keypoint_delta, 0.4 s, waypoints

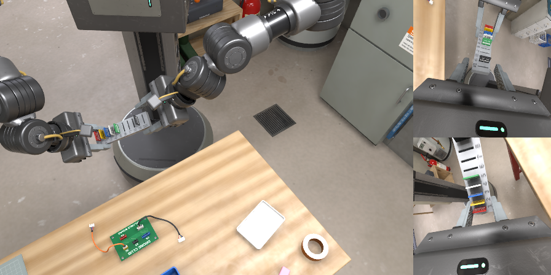R -269 679 465, 44 75 49, 33 37 -87, 39. L -152 619 485, -70 71 5, -33 -39 86, 58. Camera 790, 0 82 57, 100 0 0

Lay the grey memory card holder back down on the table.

R499500500504504491498496508 L450485473594546557593545556
